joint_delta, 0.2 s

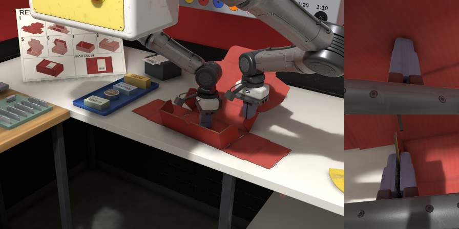R joints 48 39 -88 93 52 -68 68, 451 -201 77, 5 0 -100, 12 99 1, 3. L joints 51 0 -104 65 57 -64 31, 412 -66 15, -1 0 -100, 73 69 -1, 0. Torso joints 571. Camera -758 -671 701, 76 48 -45, 54 -84 3

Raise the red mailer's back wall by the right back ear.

R479504489524474503516501 L494498498487495507502501 T499
